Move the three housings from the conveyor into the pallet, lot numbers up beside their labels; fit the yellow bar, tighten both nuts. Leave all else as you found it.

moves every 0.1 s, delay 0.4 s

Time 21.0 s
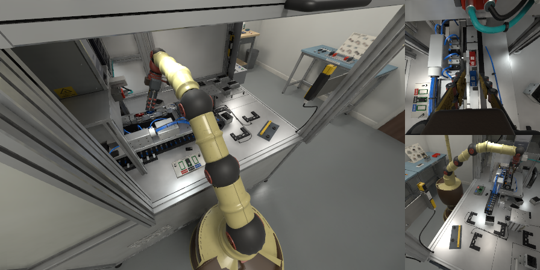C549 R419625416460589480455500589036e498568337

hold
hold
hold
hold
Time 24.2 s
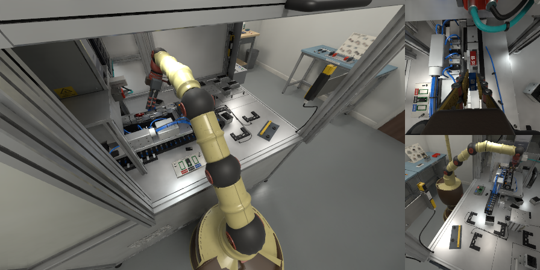C549 R425621413458589481459500591019e502563333

R531502469499518501500
R534502469499518500500
R536502468499518500500
R539504468500518500500
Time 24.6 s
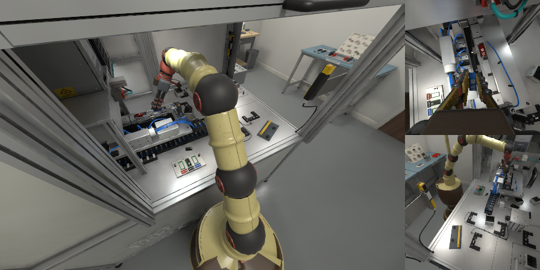C549 R436619403452587491480499598019e514544315

R541505469500518500500
R543507469499518500500
R545509470499518499500
R543513473499518499500
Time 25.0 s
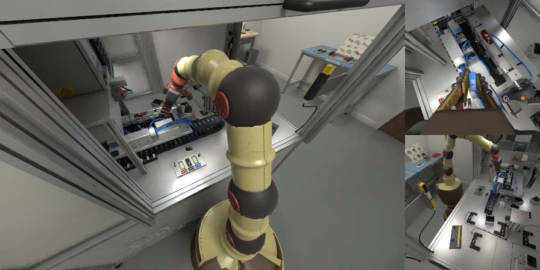C549 R451621390450586505508499600019e525533293

R540516475499518499500
R535522477499518499500
R530526480499519498500
R523531483499519498500
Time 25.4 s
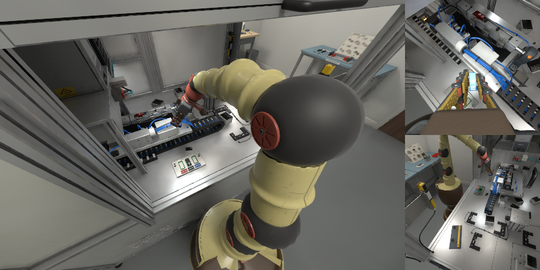C549 R470626378452586518535500594019e534528273

R517534486499518498500
R512539489499518498500
R509541491499519498500
R507544491499519499500
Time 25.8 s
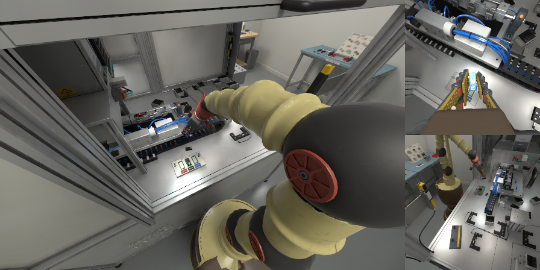C549 R483640369461587531563500578019e537528262

R506544492499518499500
R505546493499515499500
R503546495499512499500
R502537497500507500500
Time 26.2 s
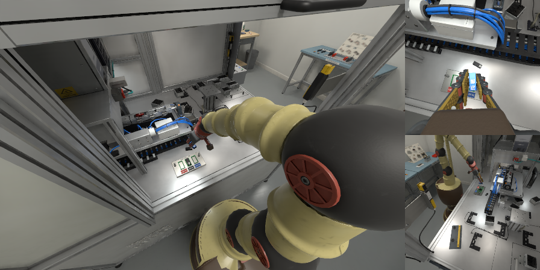C549 R487659365473588538582500557019e536529265

R501526499
R502515498
R502508498500500500500
hold
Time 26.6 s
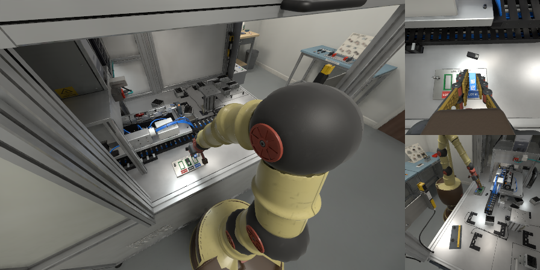C549 R488677364480589541590500544019e530531278

R501500500
hold
hold
hold
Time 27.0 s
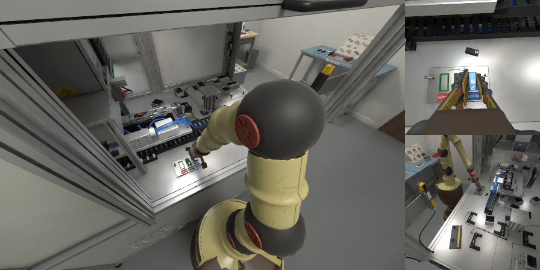C549 R488681363480589541590500544019e527532282

hold
R501498500
hold
hold
R501499500
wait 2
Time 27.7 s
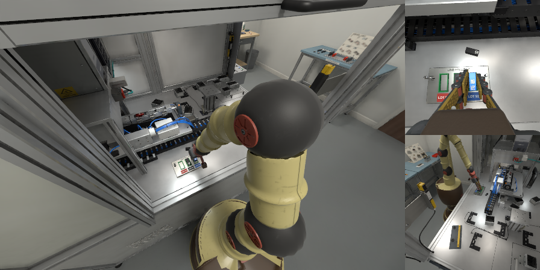C549 R488681364480589541590500544019e527533282

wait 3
R501504500
R502509500
R502509500
R501505499
R501502498
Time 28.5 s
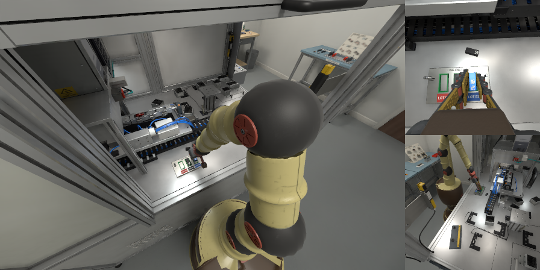C549 R487682364480589541590500544019e527533283

hold
hold
hold
R502498500499500501510
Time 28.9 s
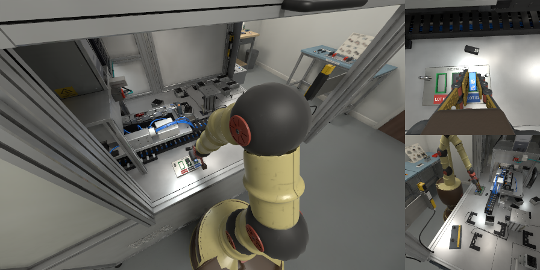C549 R488685364480589541590499544019e526536284

R502498500499500501508
hold
hold
R501499500
